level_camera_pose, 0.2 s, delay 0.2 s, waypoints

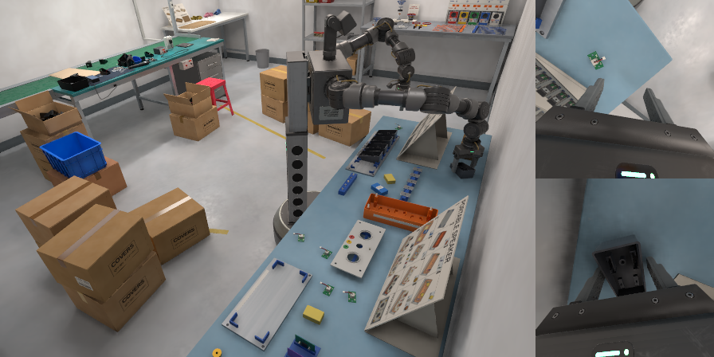R 854 908 1296, 0 100 0, -100 0 -5, 73. L 727 824 1850, 0 100 0, 4 0 100, 70. Base. Camera 931, -3 57 82, 100 6 0
R713727574500600500400500495073 L682706713500600500504500600070 B500500500

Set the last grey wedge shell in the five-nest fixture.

R713728574500600500400500495046 B500500499
